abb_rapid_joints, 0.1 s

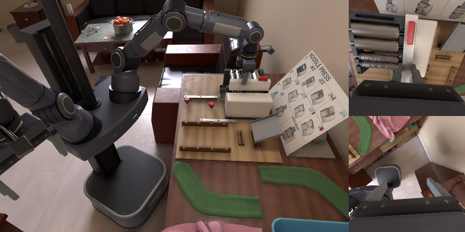R joints 49 1 36 80 -20 94 -16, 363 -405 394, 0 0 -100, 0 -100 0, 110. L joints -6 50 -50 58 19 75 -6, 575 404 188, 0 0 -100, 43 -90 0, 24. Torso joints 509. Base. Camera 766 -461 786, -41 59 -69, 85 52 -6
T_ROB_R: MoveAbsJ [49.3,0.5,35.5,80.4,-19.8,94.0,-16.1], vmax, fine, tool0;
T_ROB_R: g_MoveTo 110.0;
T_ROB_L: MoveAbsJ [-6.5,49.6,-49.7,58.4,18.6,74.5,-5.7], vmax, fine, tool0;
T_ROB_L: g_MoveTo 23.7;
Set_torso [508.9];
Set_base [0.0,0.0,0.0];

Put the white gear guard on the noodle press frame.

T_ROB_R: MoveAbsJ [49.3,0.5,35.5,80.4,-19.7,93.9,-16.1], vmax, fine, tool0;
T_ROB_L: MoveAbsJ [-6.6,50.1,-50.2,58.9,19.3,73.8,-6.1], vmax, fine, tool0;
T_ROB_L: g_MoveTo 12.2;
Set_base [0.0,-0.1,0.0];
